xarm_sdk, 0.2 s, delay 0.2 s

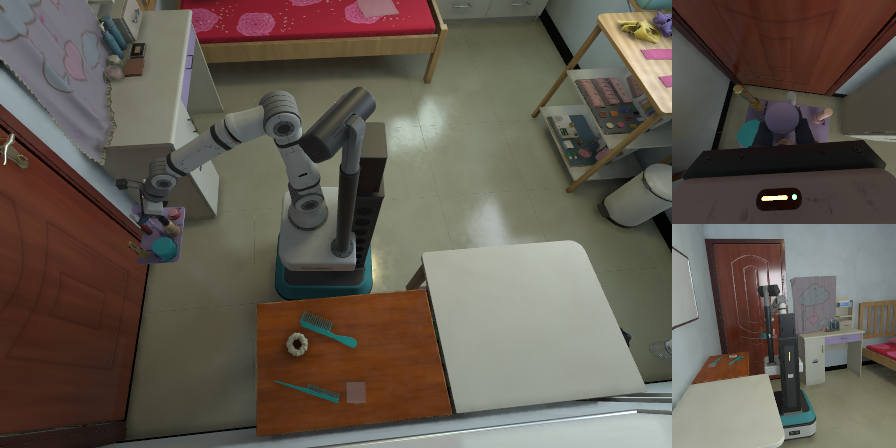R 572 148 202, 59 19 -79, 32 -95 1, 26. Base. Camera -21 664 1194, -2 -44 -90, -100 0 2
arm.set_servo_cartesian([571.7, 148.2, 201.7, 179.4, -38.1, 18.8])
arm.set_gripper_position(197)
base.move(0.0, 0.0, 0.0)

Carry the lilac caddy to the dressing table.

arm.set_servo_cartesian([569.8, 148.8, 203.8, 179.3, -38.3, 18.8])
arm.set_gripper_position(131)
base.move(86.2, 0.2, -13.3)
